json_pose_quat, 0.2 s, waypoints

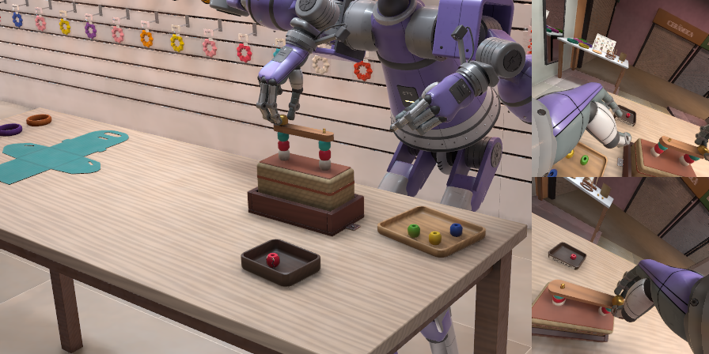R 540 9 204, 0 0 -100, 96 -27 0, 21, tips 15 29 124, 24 65 125, 7 66 125, -10 41 57. L 512 261 226, 30 -76 -57, -93 -37 0, 22, tips 15 -21 124, 15 -73 125, 6 -43 74, -10 -40 66. Base. Camera 1856 1077 736, -71 -60 -36, -63 77 -5
{"right": {"position": [0.540, 0.009, 0.204], "rotation": [0.001, 0.798, 0.603, -0.001], "gripper": 0.021, "thumb": [0.015, 0.029, 0.124], "index": [0.024, 0.065, 0.125], "middle": [0.007, 0.066, 0.125], "ring": [-0.010, 0.041, 0.057]}, "left": {"position": [0.512, 0.261, 0.226], "rotation": [0.262, 0.733, -0.497, 0.383], "gripper": 0.022, "thumb": [0.015, -0.021, 0.124], "index": [0.015, -0.073, 0.125], "middle": [0.006, -0.043, 0.074], "ring": [-0.010, -0.040, 0.066]}, "base": [0.000, 0.000, 0.000]}

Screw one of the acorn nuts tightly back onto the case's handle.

{"right": {"position": [0.539, 0.008, 0.205], "rotation": [-0.002, 0.632, 0.775, -0.002], "gripper": 0.027, "thumb": [0.015, 0.027, 0.124], "index": [0.024, 0.068, 0.125], "middle": [0.006, 0.069, 0.125], "ring": [-0.010, 0.041, 0.058]}, "left": {"thumb": [0.015, -0.022, 0.124], "index": [0.015, -0.072, 0.125], "middle": [0.006, -0.044, 0.074], "ring": [-0.010, -0.040, 0.065]}}
